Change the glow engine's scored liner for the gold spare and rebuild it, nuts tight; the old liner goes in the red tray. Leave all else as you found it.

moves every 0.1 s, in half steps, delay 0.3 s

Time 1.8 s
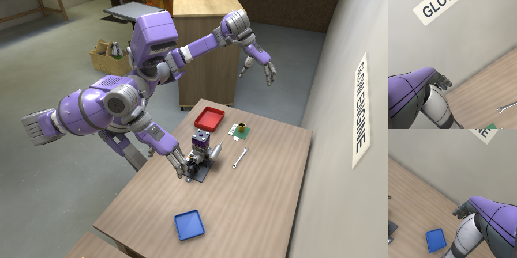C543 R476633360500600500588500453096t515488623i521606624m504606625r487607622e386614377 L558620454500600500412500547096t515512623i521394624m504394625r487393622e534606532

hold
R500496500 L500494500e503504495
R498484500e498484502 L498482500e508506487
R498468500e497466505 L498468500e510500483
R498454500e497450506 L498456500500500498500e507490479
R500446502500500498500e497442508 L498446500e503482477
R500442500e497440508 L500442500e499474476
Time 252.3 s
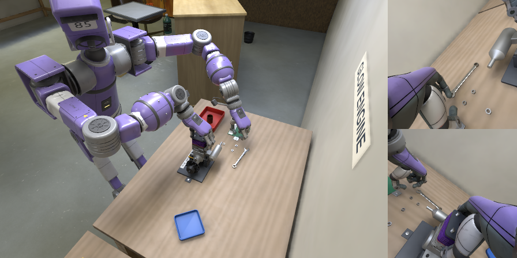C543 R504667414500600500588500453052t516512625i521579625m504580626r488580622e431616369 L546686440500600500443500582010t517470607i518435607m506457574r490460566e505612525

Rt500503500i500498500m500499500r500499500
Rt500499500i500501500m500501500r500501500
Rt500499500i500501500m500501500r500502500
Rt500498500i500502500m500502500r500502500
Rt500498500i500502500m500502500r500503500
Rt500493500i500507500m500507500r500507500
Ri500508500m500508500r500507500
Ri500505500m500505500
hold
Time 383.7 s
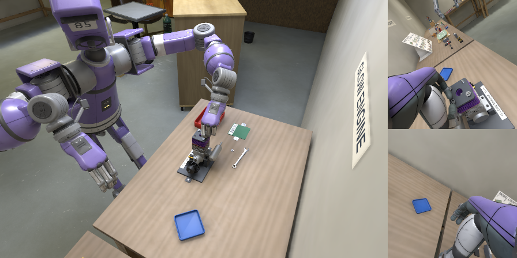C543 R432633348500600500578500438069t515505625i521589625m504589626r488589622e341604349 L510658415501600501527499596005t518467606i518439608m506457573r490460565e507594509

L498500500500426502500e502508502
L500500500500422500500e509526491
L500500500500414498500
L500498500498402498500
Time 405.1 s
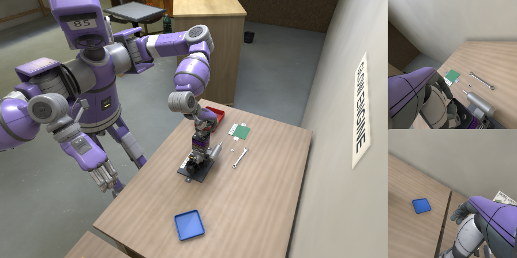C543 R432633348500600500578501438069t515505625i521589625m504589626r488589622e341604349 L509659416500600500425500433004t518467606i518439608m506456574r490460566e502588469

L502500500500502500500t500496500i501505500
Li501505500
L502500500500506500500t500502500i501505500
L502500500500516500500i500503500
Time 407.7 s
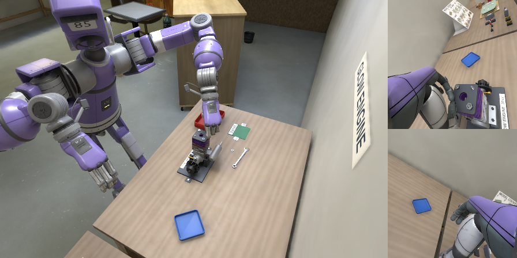C543 R432633348500600500578500438069t515505625i521589625m504589626r488589622e341604349 L510659415500600500482500598000t517465606i521445608m507455563r490457556e506590511

L500502498500552500500t503483490i502516489
L500504498500552500500t503482490
L500504498500552502500e507522479
L500504500500552502500t503481489i504517488
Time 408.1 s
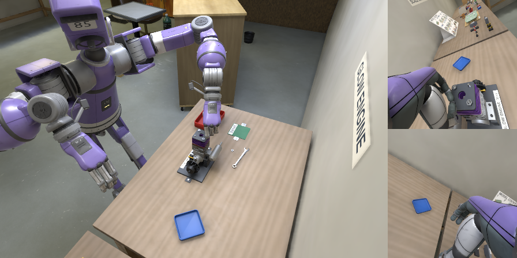C543 R432633348500600500578500438069t515505625i521589625m504589626r488589622e341604349 L510659415500600500510500599000t518465606i519445609m507455564r490457557e508595510

L500504500500552500500
L500504500500552500500t503480488i504518487
L500504500502552500500
L500504500502552500500t503479487i505519486r500500499
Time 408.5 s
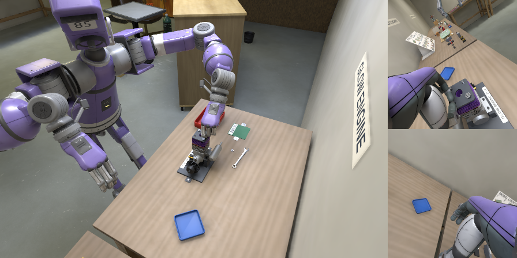C543 R432633348500600500578500438069t515505625i521589625m504589626r488589622e341604349 L510659415500600500550500586000t518465606i519445609m507455564r490458557e509600505

L500504500500552500500e502508453
L500504500500552500500t503478486i505520485m500500499
L500504500502550500500
L500500500500490500500
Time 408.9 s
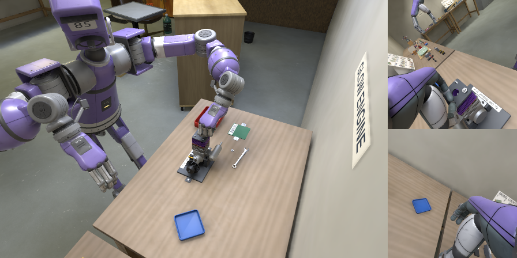C543 R432633348500600500578500438069t515505625i521589625m504589626r488589622e341604349 L509659415500600500575500566000t518465606i519445609m507455564r490458557e510603496

hold
R500498502
hold
hold
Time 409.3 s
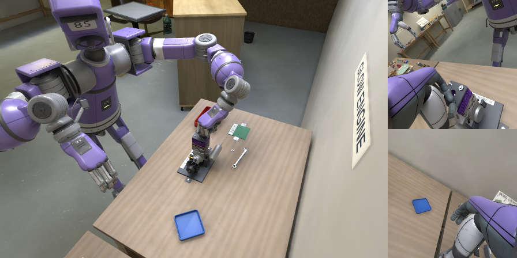C543 R432633348500600500578501438069t515505625i521589625m504589626r488589622e341604349 L509659415500600499582500557000t518465607i519445609m507455563r490458556e510603495

L502504500502502500500t503480486i505519486r500499499
L502506502502508500500e500496486
L500506502502520500500t503479485i505520485e499498478
L500506502500532500500t503478484i505521484
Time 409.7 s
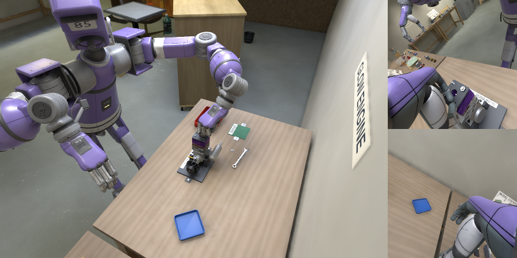C543 R432633348500600500578500438069t515505625i521589625m504589626r488589622e341604349 L509659415500600499581500558000t518465607i519445609m507455563r490458556e510603495

L500506502500538500500
L500506502500538500500
L500506502502538500500
L500500500500490500500
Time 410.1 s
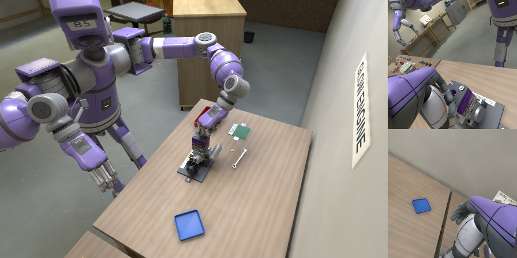C543 R432633348500600500578501438069t515505625i521589625m504589626r488589622e341604349 L509659414500600500590500544000t519465607i519445609m507455563r490457555e510604489

hold
hold
hold
hold
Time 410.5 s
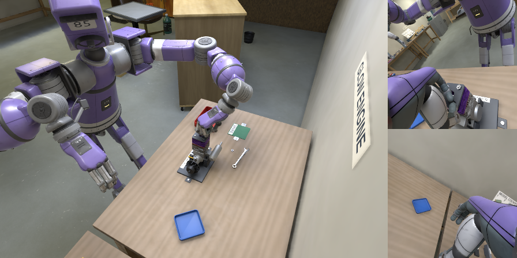C543 R432633348500600500578501438069t515505625i521589625m504589626r488589622e341604349 L509659414500600500593500538000t518465607i519445609m507455563r490457555e510605489

Lt501486491i503514491
Lt500497499i500503499
Lt500501500i500499500
Lt500502500i500498500
Lt500503500i500497500
Lt500503500i499497500
Lt500507500i499492499m500501503r500501503
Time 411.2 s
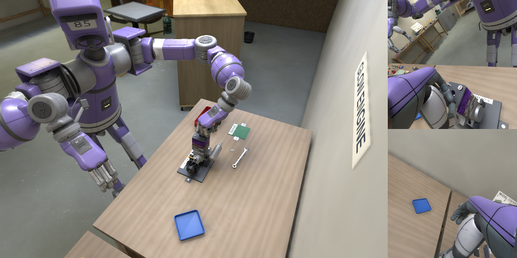C543 R432633348500600500578500438069t515505625i521589625m504589626r488589622e341604349 L509658414500600500592500539001t518465607i519444609m507455563r490457555e510605489

Lt500504499m500501507r500503506
Lm500502507r500503507
Lt500499500i500499500m500500506r500502506
Lm500500504r500500504
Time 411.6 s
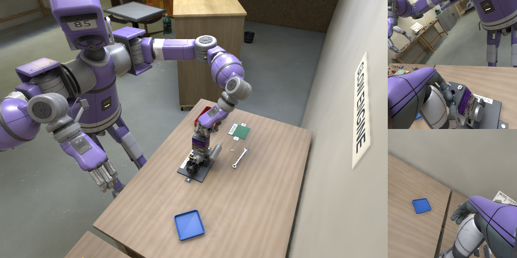C543 R432633348500600500578500438069t515505625i521589625m504589626r488589622e341604349 L509659414500600500592500539010t518471607i518437608m507456566r490458558e510605489

Lm500500503r500500503
L500496500
L500482500
L504472501500496500500e499480504
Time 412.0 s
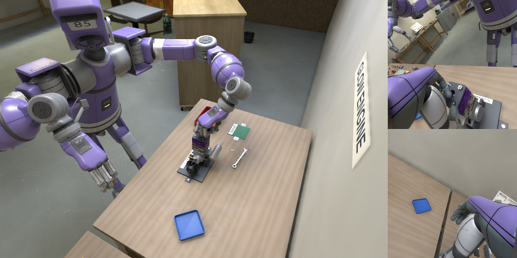C543 R432633348500600500578500438069t515505625i521589625m504589626r488589622e341604349 L509659414500600500592500539010t518471607i518435608m507457573r490460565e510605489

L513474508502486500500
L528482516502472500500
L546492528500452500500
L559500534498438500500
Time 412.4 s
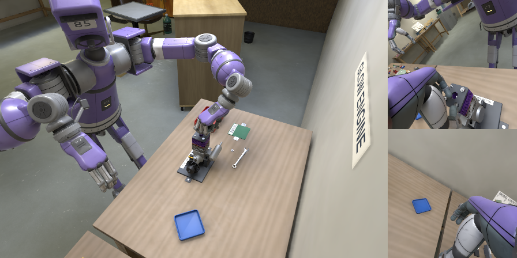C543 R432632348500600500578500438069t515505625i521589625m504589626r488589622e341604349 L510654415500600500591500542009t518471607i518435608m507457574r490460566e509602490

L568512539500424500500e495498581
L568528539500416500500e491498582
L557546535500416500500e488506576
L548566530500414500500e487508566
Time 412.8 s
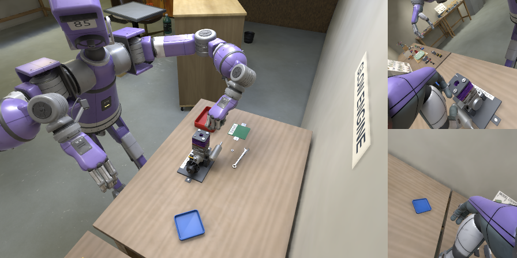C543 R432633348500600500578501438069t515505625i521589625m504589626r488589622e341604349 L522654422500600500564500577009t518470607i518435608m507457574r490460566e509601504

L542580525500412498500e489506550
L539586521500412498500e492502531
L535584519500418500500
L531574518500426500500e499514506
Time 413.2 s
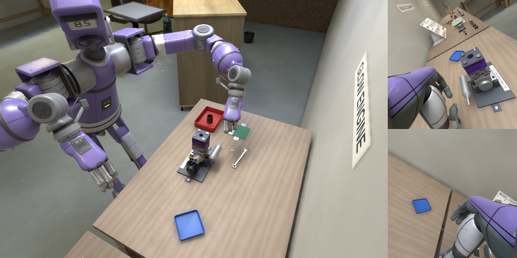C543 R432633348500600500578501438069t515505625i521589625m504589626r488589622e341604349 L533667428500600501507499600009t518470607i518435608m507457574r490460566e507603517

L526560515500438498500e500526502
L520548511500452498500e502528498
L513530506500470498500e502520498
L506512501
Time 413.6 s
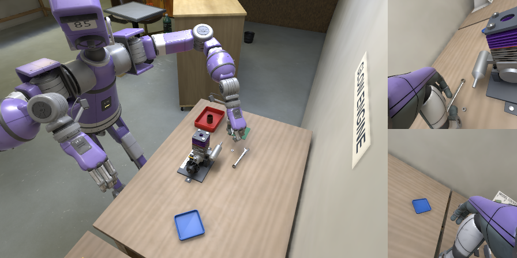C543 R432632348500600500578500438069t515505625i521589625m504589626r488589622e341604349 L540682432499600500455499589009t518470607i518435608m507457574r490460566e507605519

hold
L500500500
hold
L499512492500494500500
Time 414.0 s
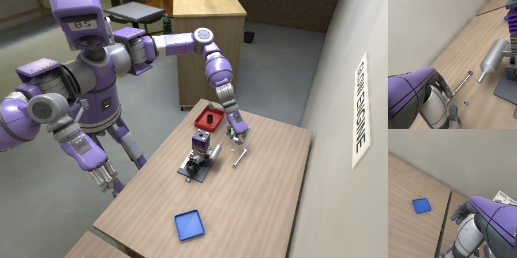C543 R432632348500600500578500438069t515505625i521589625m504589626r488589622e341604349 L541686433500600500443500582009t518470607i518435608m507457574r490460566e507608519

L496526482500488500500
L495536476500484500500
L497542476500484500500
L498538484500488500500
L499528494
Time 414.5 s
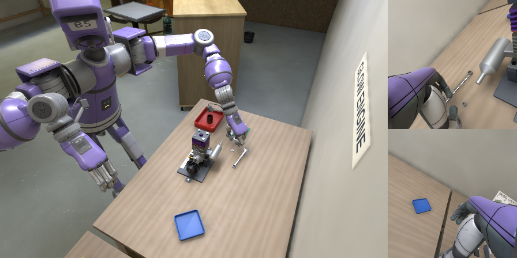C543 R432633348500600500578500438069t515505625i521589625m504589626r488589622e341604349 L541690431500600500439500579009t518470607i518435608m507457574r490460566e508611515

L500522500
L500518500
L500512500
L500504500
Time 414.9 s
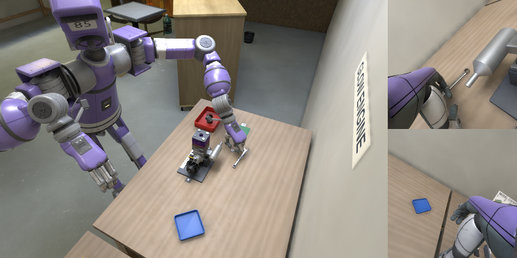C543 R432633348500600500578501438069t515505625i521589625m504589626r488589622e341604349 L540697428500600500433500575009t518470607i518435608m507457574r490460566e508615511

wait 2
Lt499496500i500504500
Lt500495500i501505500
Lt500496500i501505500
Li501505500
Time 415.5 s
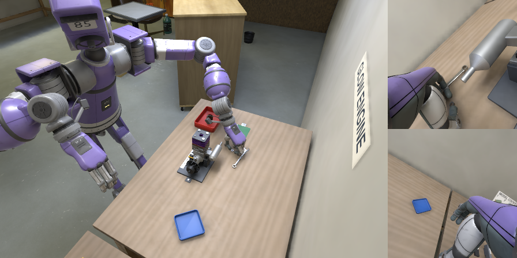C543 R432633348500600500578500438069t515505625i521589625m504589626r488589622e341604349 L541699428500600500433500575009t518470607i518436608m507457574r490460566e508616511

Lt500499500i500505500
Lt500498500i500505500
Lt500497500i501505500
Lt500500499i500502499
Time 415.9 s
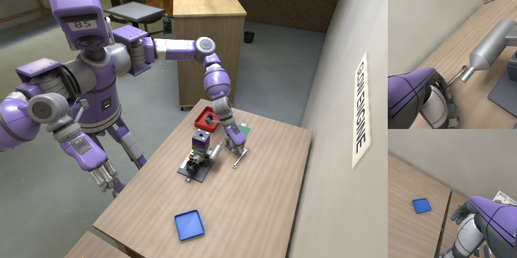C543 R432633348500600500578500438069t515505625i521589625m504589626r488589622e341604349 L540699428500600500433500575001t518466607i519442608m507457574r490460566e508616511

Lt501498497i501503497m500499499r500500498
Lm500500497r500500497
Lt500495498i501505498m500500497r500500497
Lt500495498m500500497r500500497
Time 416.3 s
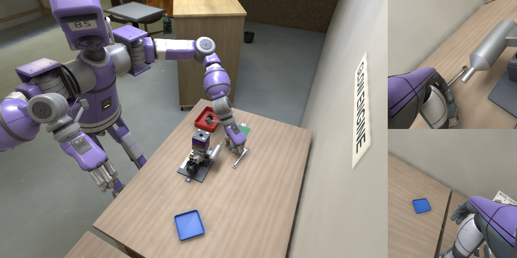C543 R432633348500600500578500438069t515505625i521589625m504589626r488589622e341604349 L541699428500600500433500575000t518466607i519445609m507457574r490460566e508616511

Lt500494498i501506498m500500497r500500497
L500502500t500493497i501507497m500500497r500500497
hold
Lm500500497r500499497
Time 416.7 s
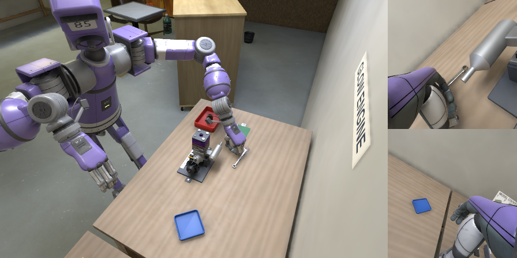C543 R432633348500600500578500438069t515505625i521589625m504589626r488589622e341604349 L541699428500600500433500575000t518466606i519445608m507457570r490460562e508616511

hold
L500500500i501506496m500500497
L500498500m500499498r500499499
L500490500
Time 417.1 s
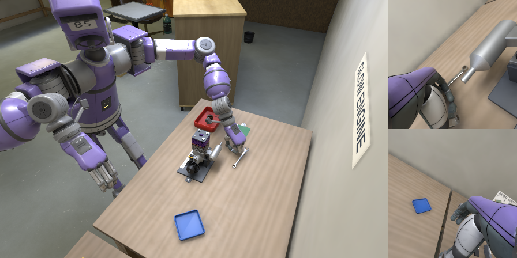C543 R432633348500600500578500438069t515505625i521589625m504589626r488589622e341604349 L541698428500600500433500575000t518466607i519445608m507457566r490459558e508616511

L500482500500498500500
L500474500500496500500m500499499r500499499e500482502
L498468500500492500500
L495458497500482500500
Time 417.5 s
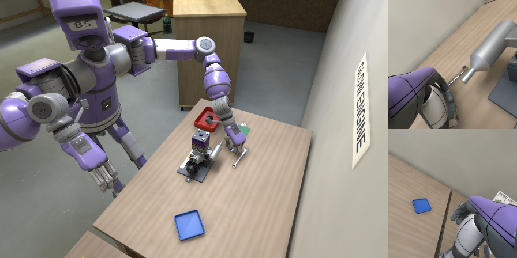C543 R432633348500600500578501438069t515505625i521589625m504589626r488589622e341604349 L540697428500600500433500575000t518466607i519445608m507456564r490458557e508615512

L494448497500466500500
L489430495500450500500
L487412496502438500500e505466477
L483398492502428500500e507458459
